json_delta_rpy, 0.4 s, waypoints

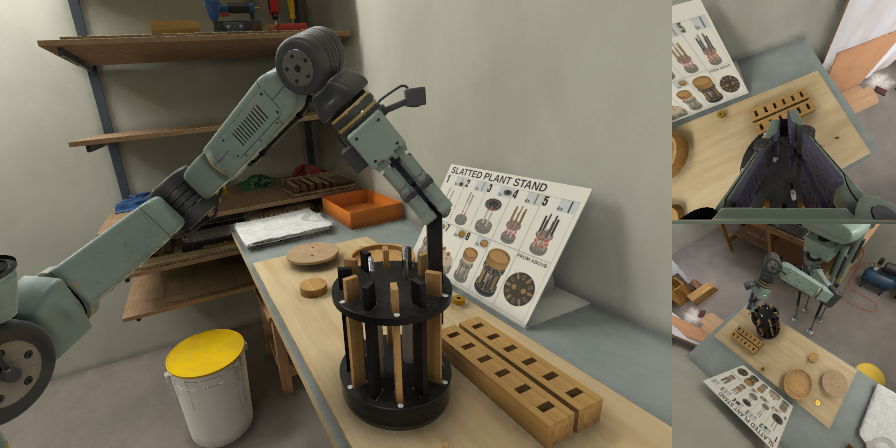R 789 1 1123, 56 -19 -81, -32 -95 0, 8. Base. Camera 532 -452 1272, 24 92 -31, 95 -28 -9

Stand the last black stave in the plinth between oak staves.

{"arm": {"position": {"x": 0.1, "y": 0.0, "z": -64.3}, "rotation": {"roll": -0.1, "pitch": -0.1, "yaw": 0.1}, "grip": 0.00}, "base": {"forward": 0.0, "left": -0.1, "turn_left": 0.0}}
